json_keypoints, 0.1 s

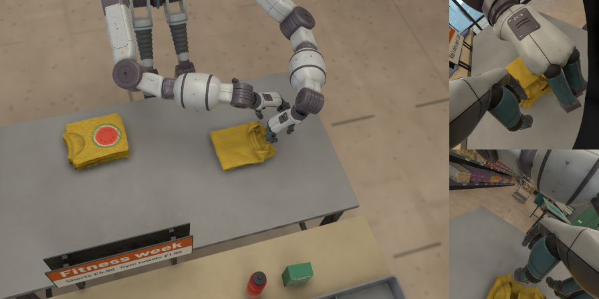R 699 309 107, 1 18 -98, 0 98 18, 63, tips 21 17 153, 30 99 154, 6 101 154. L 805 322 103, 0 24 -97, 0 97 24, 42, tips 22 -26 153, 30 -88 154, 6 -89 155. Base. Camera 1715 -312 1795, -46 20 -87, 28 96 7
{"right": {"points": [698.6, 287.1, 224.5, 699.5, 268.3, 99.0, 699.2, 349.7, 114.1], "thumb": [21.2, 17.1, 153.4], "index": [29.7, 99.1, 154.4], "middle": [5.9, 101.5, 154.4]}, "left": {"points": [805.7, 292.5, 219.4, 805.2, 351.8, 110.6, 805.2, 291.9, 95.5], "thumb": [21.6, -26.3, 153.3], "index": [29.8, -87.9, 154.5], "middle": [5.8, -89.0, 154.7]}, "base": [0.0, 0.0, 0.000]}

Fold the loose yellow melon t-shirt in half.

{"right": {"points": [697.4, 267.9, 232.2, 698.3, 246.6, 107.5, 698.0, 326.1, 119.8], "thumb": [21.2, 17.3, 153.4], "index": [29.7, 97.9, 154.4], "middle": [5.9, 100.1, 154.4]}, "left": {"points": [803.8, 276.9, 224.4, 803.2, 327.6, 113.4, 803.2, 284.7, 102.7], "thumb": [21.6, -35.8, 153.3], "index": [29.8, -76.9, 154.5], "middle": [5.8, -78.0, 154.7]}, "base": [0.0, -0.1, 0.000]}
